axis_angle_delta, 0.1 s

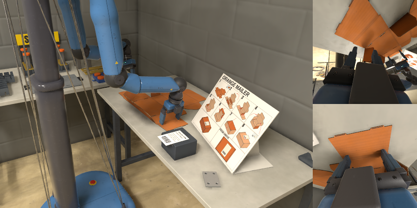R 416 -201 18, 0 26 -97, -100 0 0, 94. L 398 205 102, -11 -46 -88, 55 -77 34, 46. Base. Camera -344 -1199 725, 50 74 -44, 84 -55 3

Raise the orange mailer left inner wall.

right position: -0.1 0.1 -0.6; rotation: 0.86 -0.25 0.44 0.3; gripper: 9.4
left position: 1.0 2.2 -2.2; rotation: 0.53 -0.38 -0.76 17.1
base: 0.0 0.0 0.0
